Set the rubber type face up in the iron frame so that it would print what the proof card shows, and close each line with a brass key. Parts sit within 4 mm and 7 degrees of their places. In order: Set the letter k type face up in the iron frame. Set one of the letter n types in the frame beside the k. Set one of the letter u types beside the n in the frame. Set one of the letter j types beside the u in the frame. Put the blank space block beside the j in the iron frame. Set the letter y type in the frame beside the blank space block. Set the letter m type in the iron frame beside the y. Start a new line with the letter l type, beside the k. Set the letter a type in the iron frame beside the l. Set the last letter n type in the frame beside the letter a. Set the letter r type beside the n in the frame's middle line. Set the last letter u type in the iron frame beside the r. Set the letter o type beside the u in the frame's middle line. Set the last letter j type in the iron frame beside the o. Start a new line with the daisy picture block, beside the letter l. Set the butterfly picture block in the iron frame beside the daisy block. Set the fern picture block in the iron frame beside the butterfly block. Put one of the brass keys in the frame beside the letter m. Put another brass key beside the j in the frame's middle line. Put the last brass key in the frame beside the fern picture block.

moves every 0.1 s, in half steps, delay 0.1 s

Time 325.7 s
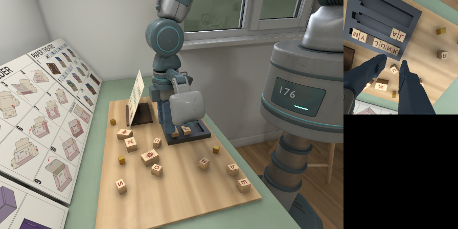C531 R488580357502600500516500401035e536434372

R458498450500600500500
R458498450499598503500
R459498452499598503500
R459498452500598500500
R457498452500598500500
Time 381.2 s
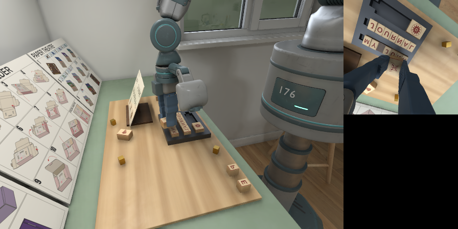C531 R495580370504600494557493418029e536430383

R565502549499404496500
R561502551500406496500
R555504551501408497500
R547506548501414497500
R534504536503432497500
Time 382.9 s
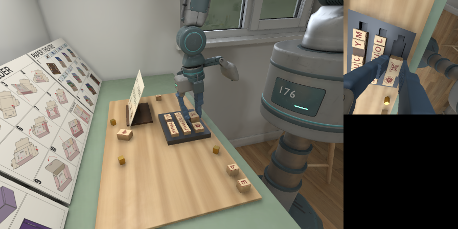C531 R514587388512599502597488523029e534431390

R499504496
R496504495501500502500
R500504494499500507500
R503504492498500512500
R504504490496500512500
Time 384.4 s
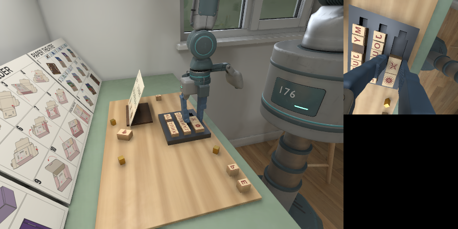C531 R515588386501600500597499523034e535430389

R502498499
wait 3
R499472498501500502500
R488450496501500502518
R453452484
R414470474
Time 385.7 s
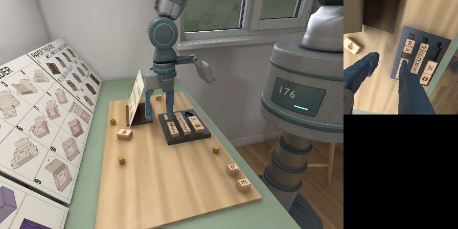C531 R482580377501600502599498514052e532436383

R396504471512548502500
R418506477512544502500
R444508484510536503500
R473506491505520502500
R492502497
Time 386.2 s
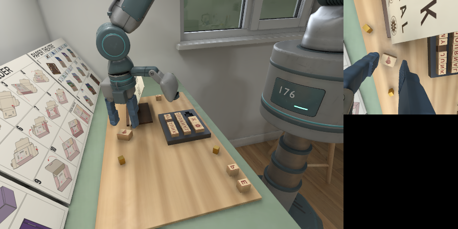C531 R459582370505599512597498476052e525452378

R500498500499500503500
hold
hold
hold
hold
R502512499500502500500
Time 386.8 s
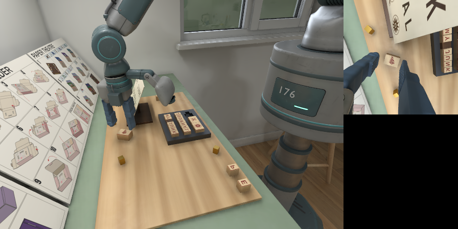C531 R459582370504599512597499476052e525452378

R502526499500504500500
R500538500
R498536501
R498526501
R496510501
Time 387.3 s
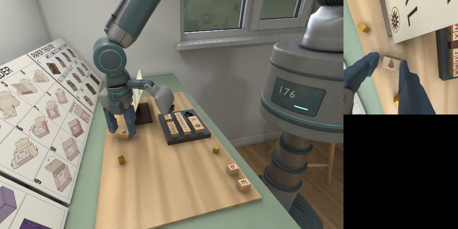C531 R458591370505599512596499474052e522460377

R498500501
hold
hold
R502496499501500502480
hold
hold
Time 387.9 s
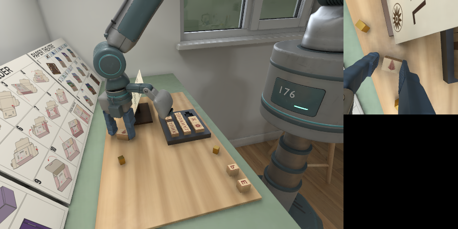C531 R457592371504599512597499474047e522460377

hold
hold
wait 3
R504476499
R508454499500496500500
R529444493500480500500
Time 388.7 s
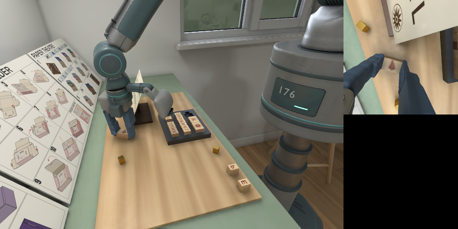C531 R457589370503599512597500474041e523456378

R554452485500464500500
R575472477500452500500
R580494474502448499500
R567506480501454497500
R548510485501466497500
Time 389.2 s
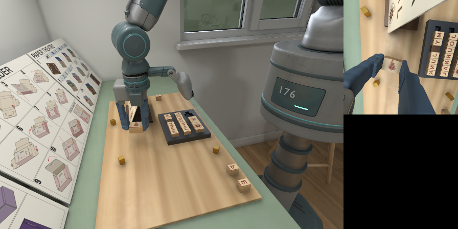C531 R473582366498599512599500513041e531441373

R527512493499482498500
R510516498
R502522499
R500530500500500500500
R502526499
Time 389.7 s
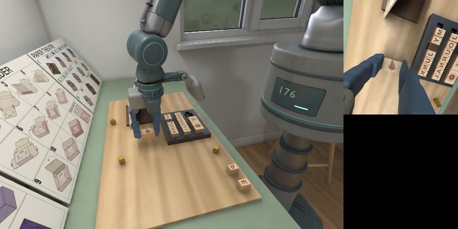C531 R478587364498599512597499524041e530444372

R503518501
R503510501
R502508499
hold
hold
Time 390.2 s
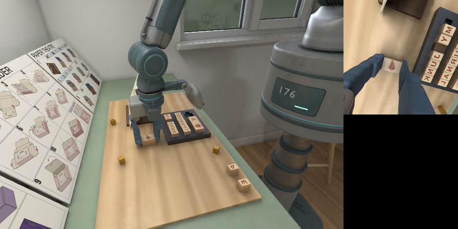C531 R478591364498599512597499524041e529446372

R502500499500500500510
R502500499500500500508
hold
hold
hold
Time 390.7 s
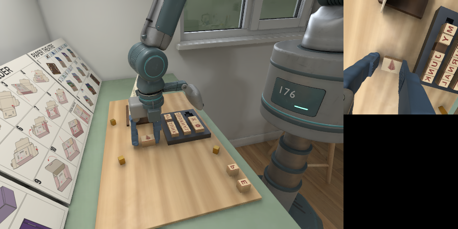C531 R478592364498599512597499524049e529447371

hold
R504470500
R504444500500506500491
R503444497498536501500
R501462491496568500500
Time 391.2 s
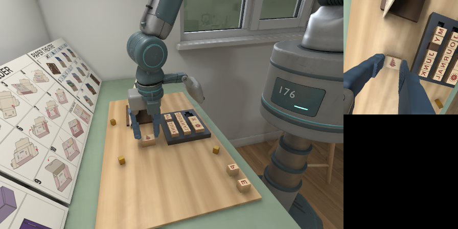C531 R478583364499599511599500513040e531441372

R497478486491588499500
R497488486492596501500
R497492486493596503500
R496496484493594505500
R494498485493592505500
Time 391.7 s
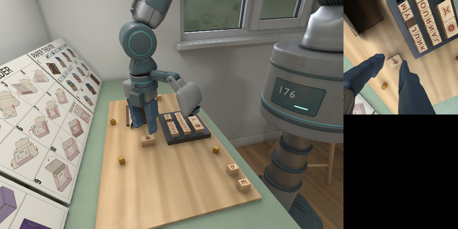C531 R476581360504600504573500432040e531440374

R495502487493586505500
R496504491496568506500
R500506494498548505500
R500506496499526503500
R502504499500510500500
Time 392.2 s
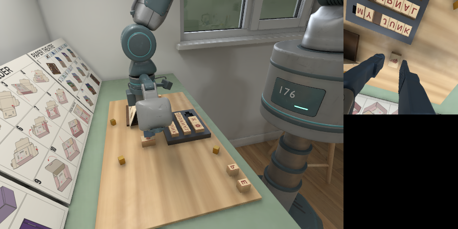C531 R475582358501600500525500403040e531441374

hold
hold
hold
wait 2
R501512497
R500526496
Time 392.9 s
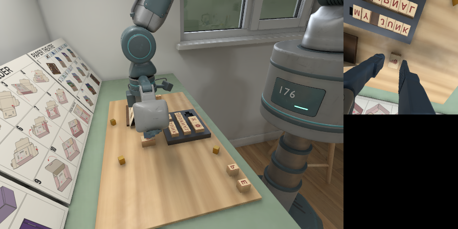C531 R475584358501600500525500403040e530443374

R502536499501498502500
R501534504
R502522506
R500510506
hold
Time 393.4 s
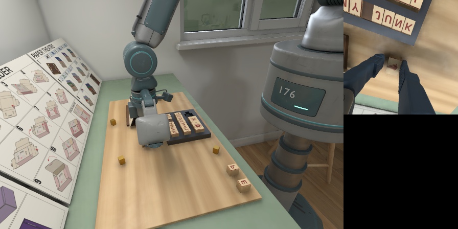C531 R474592359501600500525500403040e527448373

hold
R502496499500500500480
hold
hold
hold
hold
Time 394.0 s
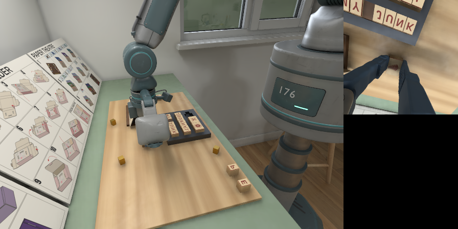C531 R474592359501600500525500403029e527448373

hold
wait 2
R504472500
R509446505499494498500
R531440529497464499500
R556456555497432497500
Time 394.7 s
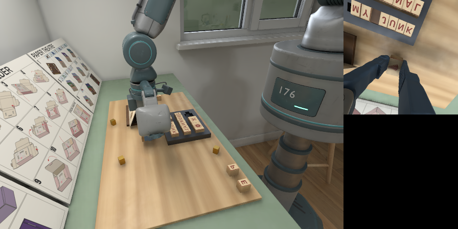C531 R477583362501600499537499407029e531440376

R576474577494414496500
R584488587496406495500
R590496591498406494500
R590500591499406492500
R586504586501408493500
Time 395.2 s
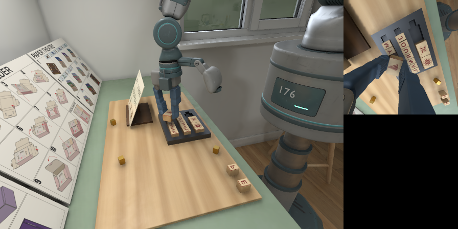C531 R499580384507600497594493468029e535429390

R577508579501414493500
R561508560502430495500
R539508538502450495500
R520506518503474497500
R509504505
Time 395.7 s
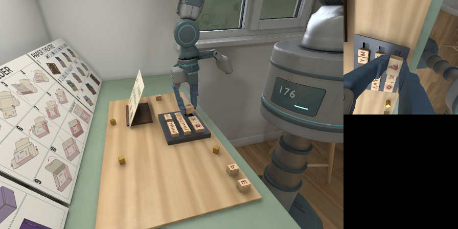C531 R512582398511599501597489523029e536428398

hold
R503498501
hold
hold
hold
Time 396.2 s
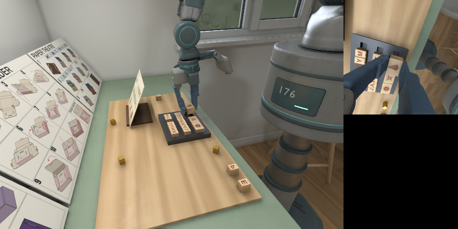C531 R512583399511599502597489523029e536428398

R503510497
R504520494
R504516488
R505506485
R504504490
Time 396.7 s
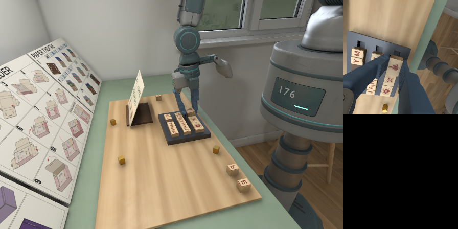C531 R512586397511599502597488523029e534431396

R502506495
R497504499
R495502498
R497504499499498507500
R502504499498498512500
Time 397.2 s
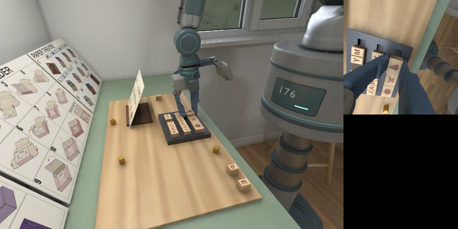C531 R512588396509600502597491523029e533431396

R503504501496500512500
R505504502498500512500
R505502502499500507500
hold
hold
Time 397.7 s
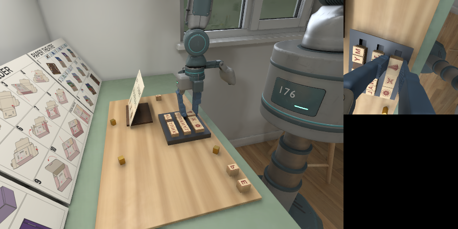C531 R512589396501600500597500523029e534431397

hold
R504498500500500500510
R507496501500500500505
hold
hold
hold
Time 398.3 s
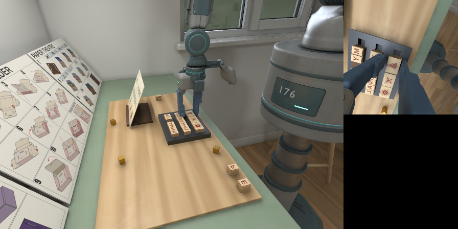C531 R513588397500600500597500523035e534430397

hold
hold
hold
R507476495502496499500
R510456483502490499490
R516456448500474500500
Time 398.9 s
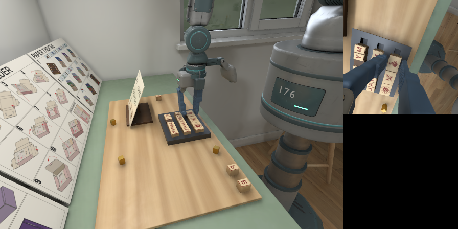C531 R513583395500600500596500527034e537426396

R523472413500458500500
R525486389500448500500
R526494382499448498500
R528502386499450498500
R527506395498452501500
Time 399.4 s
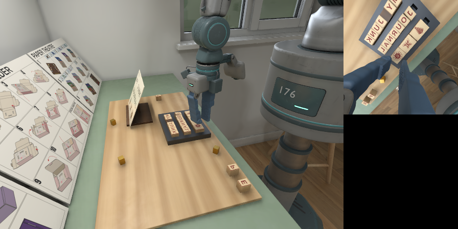C531 R519580368501600501575499566024e543423375

R522508416498458501500
R516508442497468499500
R509506468497482499500
hold
R502500499
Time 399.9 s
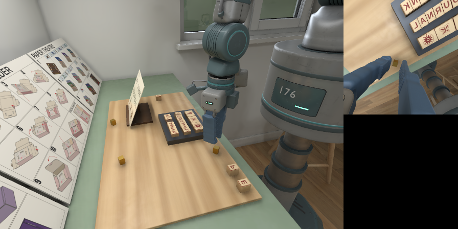C531 R523582354501600500557499582024e545425364

hold
hold
hold
hold
R500514500
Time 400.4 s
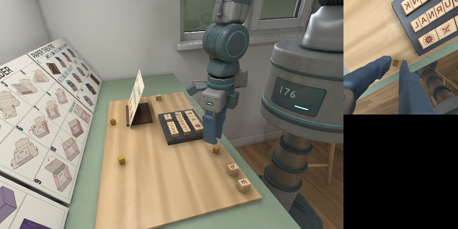C531 R523583354501600500557500582024e545426364

R497532499500498500500
R497542497
R497540497
R499526496
R499510496
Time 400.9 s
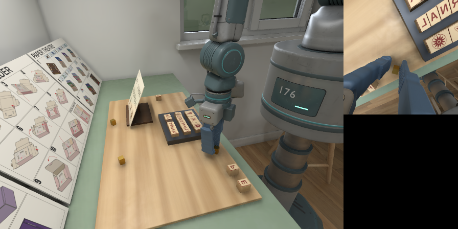C531 R522592353501600500557499582024e539434362

R499500496
hold
hold
R503498501501500502483
hold
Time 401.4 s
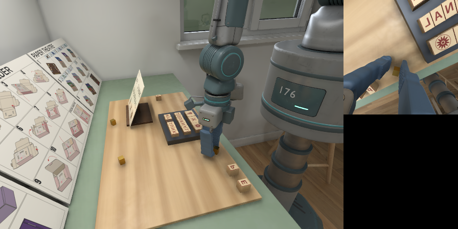C531 R521593353501600500557500582022e539434361

R502498499500500500500
hold
hold
hold
R503474501
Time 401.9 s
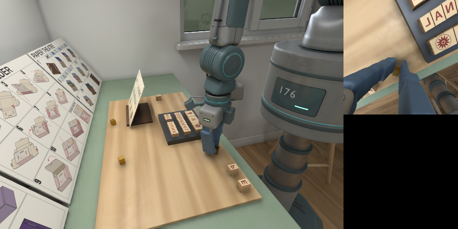C531 R521593352501600500557499582013e539435361

R501450508500502500500
R495446536499514498500
R487456570501526497500
R472472593501534497500
R463486601504536499500
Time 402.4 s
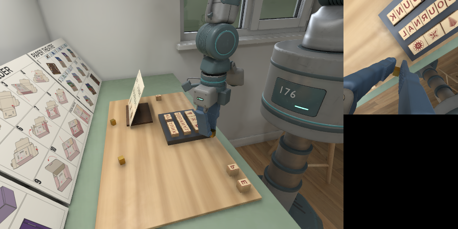C531 R518582365502600500570499572013e542425374

R454494600504536499500
R446498597504536499500
R438500592504536499500
R431502586504534499500
R430504578504534499500
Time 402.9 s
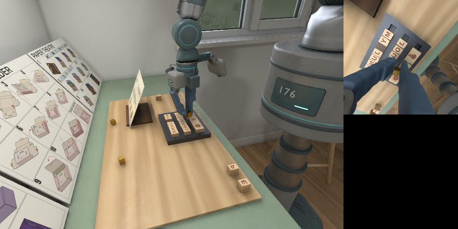C531 R502582391505600501589496545013e536428393

R430506567504532499500
R439506548502528499500
R456506530502522499500
R478504515501512502500
R493500505
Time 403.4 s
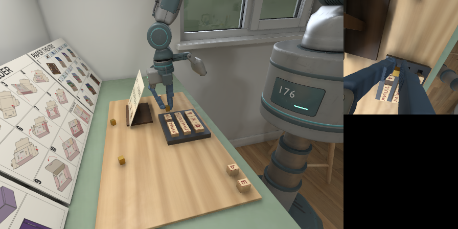C531 R488584402507600501597493523013e531436401

R502498499501500502500
hold
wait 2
R502498499
hold
hold
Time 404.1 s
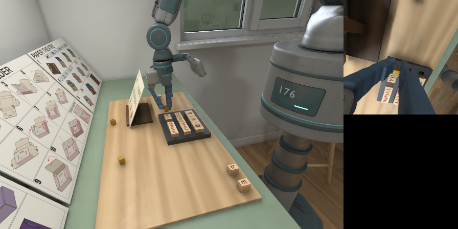C531 R488584402506600501597494523013e531436400

hold
R503504497
R502512495
R501516493
R503512492
R504508494
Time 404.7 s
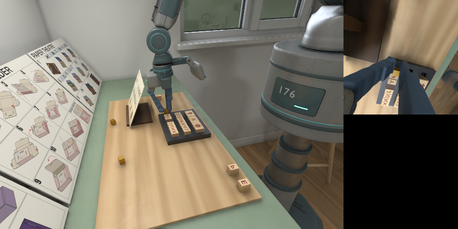C531 R488588401506600501597494523013e529438400

R503504497
R499502498
R497500499
R500498500
R504498500
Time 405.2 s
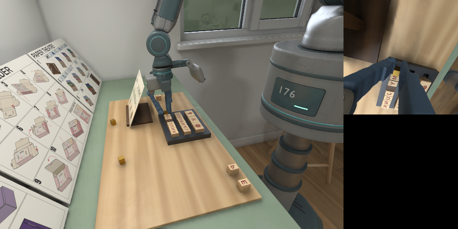C531 R487589401506600501597494523013e528439399

hold
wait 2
R504496500500500500510
R507496501500500500507
R507496501
hold
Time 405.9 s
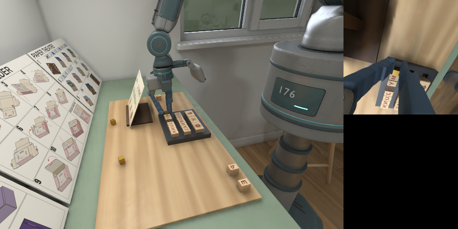C531 R488589401506600501597494523023e529439400

hold
hold
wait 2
R504472500
R504442500501498502504
R501414497501494502500
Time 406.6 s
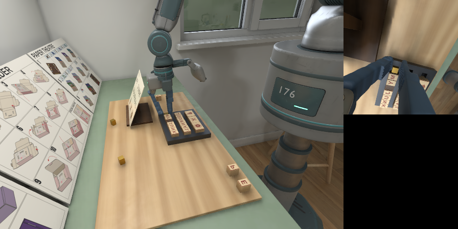C531 R488585401506600501597494523020e531434400

R497398493499488503500
R488386487499478503500
R479382480499470503500
R468388468499464503500
R457398457497464503500
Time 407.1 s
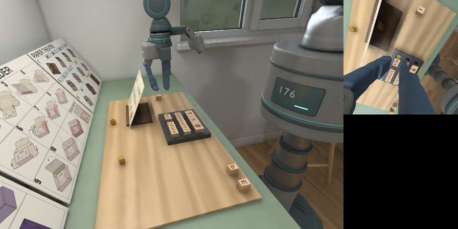C531 R485557398502600501591497541024e545417397

R446414440497474503500
R440430425499486503500
R438456410
R439482402
R446512397
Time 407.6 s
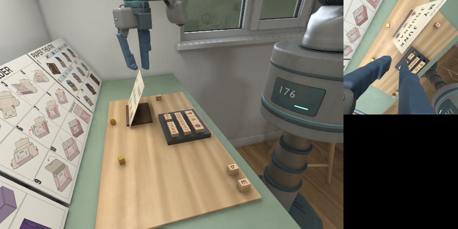C531 R469539379501600500583499556024e544419387

R455534397498500501500
R467558406
R477578415
R485596431
R492606447
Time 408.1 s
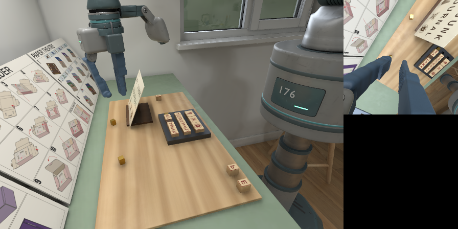C531 R458553354501600501583499556024e533437374

R497610465
R497606477
R500586489
R503562497
R502532499
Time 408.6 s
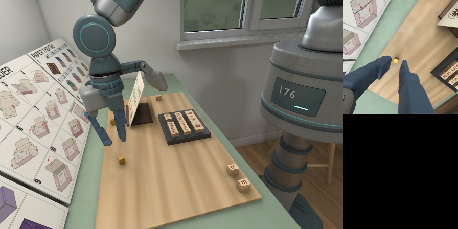C531 R457580346501600500583499556024e526454369

R504512500
hold
hold
hold
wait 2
R503514501500504500500
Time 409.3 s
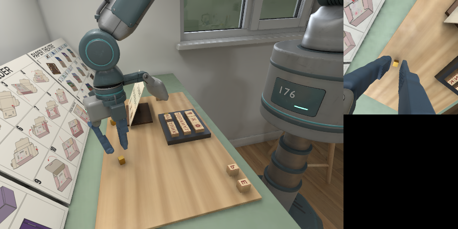C531 R457583346501600500583500556024e526455369

R501532502500508500500
R498542501500506500500
R497538497
R499526496
R498510494
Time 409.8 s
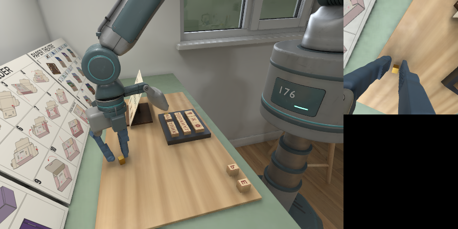C531 R456592346501600500585499553024e524463368

hold
R502498499
R503498501500500500483
hold
hold
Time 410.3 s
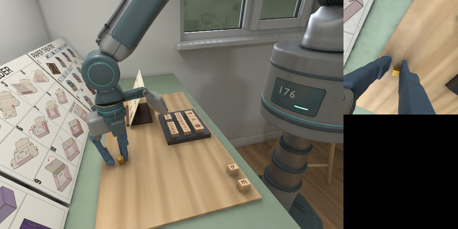C531 R456593346501600500585499553024e523464368

hold
hold
hold
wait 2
R502472499
R507444501
